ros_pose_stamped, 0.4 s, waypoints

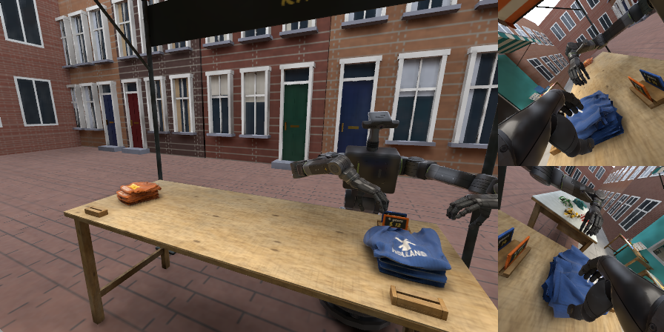R 582 -25 164, 5 20 -98, 24 95 21, 60, tips 15 9 125, 21 85 126, 4 84 125, -12 85 121, -28 87 109. L 599 256 175, 2 -43 -90, -5 90 -43, 59, tips 15 -9 124, 21 -84 125, 4 -84 125, -12 -85 122, -28 -87 110. Base. Camera 1588 -155 545, -90 -38 -22, -39 92 0
right_pose: {position: {x: 0.5822, y: -0.0253, z: 0.1643}, orientation: {x: 0.121, y: 0.987, z: 0.102, w: 0.013}}
right_gripper: {position: 0.0604}
right_thumb: {thumb_x: 0.0151, thumb_y: 0.0092, thumb_z: 0.1245}
right_index: {index_x: 0.0207, index_y: 0.0847, index_z: 0.1258}
right_middle: {middle_x: 0.0042, middle_y: 0.0844, middle_z: 0.1253}
right_ring: {ring_x: -0.0120, ring_y: 0.0849, ring_z: 0.1213}
right_little: {little_x: -0.0277, little_y: 0.0874, little_z: 0.1089}
left_pose: {position: {x: 0.5994, y: 0.2559, z: 0.1752}, orientation: {x: -0.027, y: 0.975, z: -0.222, w: 0.004}}
left_gripper: {position: 0.0594}
left_thumb: {thumb_x: 0.0147, thumb_y: -0.0095, thumb_z: 0.1238}
left_index: {index_x: 0.0211, index_y: -0.0840, index_z: 0.1251}
left_middle: {middle_x: 0.0040, middle_y: -0.0838, middle_z: 0.1250}
left_ring: {ring_x: -0.0123, ring_y: -0.0850, ring_z: 0.1216}
left_little: {little_x: -0.0277, little_y: -0.0865, little_z: 0.1096}
base: {forward: 0.0000, left: 0.0000, turn_left: 0.000}

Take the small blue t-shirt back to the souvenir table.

right_pose: {position: {x: 0.5821, y: -0.0098, z: 0.1538}, orientation: {x: 0.117, y: 0.987, z: 0.113, w: 0.013}}
right_gripper: {position: 0.0622}
right_thumb: {thumb_x: 0.0150, thumb_y: 0.0066, thumb_z: 0.1245}
right_index: {index_x: 0.0206, index_y: 0.0857, index_z: 0.1258}
right_middle: {middle_x: 0.0043, middle_y: 0.0854, middle_z: 0.1253}
right_ring: {ring_x: -0.0121, ring_y: 0.0867, ring_z: 0.1213}
right_little: {little_x: -0.0277, little_y: 0.0884, little_z: 0.1089}
left_pose: {position: {x: 0.5990, y: 0.2559, z: 0.1748}, orientation: {x: -0.027, y: 0.975, z: -0.222, w: 0.004}}
left_gripper: {position: 0.0597}
left_thumb: {thumb_x: 0.0148, thumb_y: -0.0093, thumb_z: 0.1238}
left_index: {index_x: 0.0211, index_y: -0.0842, index_z: 0.1251}
left_middle: {middle_x: 0.0041, middle_y: -0.0840, middle_z: 0.1250}
left_ring: {ring_x: -0.0122, ring_y: -0.0852, ring_z: 0.1216}
left_little: {little_x: -0.0276, little_y: -0.0865, little_z: 0.1096}
